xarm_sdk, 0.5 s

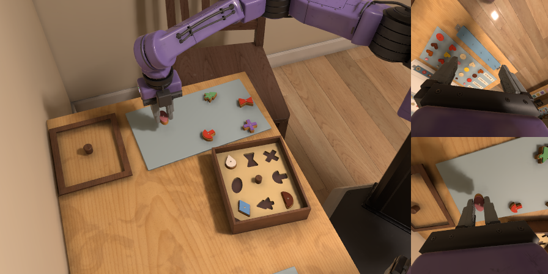R 420 -642 868, 0 0 -100, -83 56 0, 23. L 581 4 1028, 0 0 -100, 0 100 0, 94. Base. Camera 921 -141 1694, -49 -36 -80, -59 80 0
right.set_servo_cartesian([420.3, -642.2, 867.8, 180.0, 0.2, -124.0])
right.set_gripper_position(206)
left.set_servo_cartesian([581.1, 4.2, 1027.6, -180.0, 0.0, 179.9])
left.set_gripper_position(850)
base.move(0.0, 0.0, 0.0)

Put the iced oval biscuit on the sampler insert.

right.set_servo_cartesian([429.1, -592.2, 895.7, 180.2, 0.2, -130.5])
right.set_gripper_position(162)
left.set_servo_cartesian([580.8, 4.5, 1027.8, -180.0, 0.1, 179.9])
base.move(0.2, 0.0, 0.0)
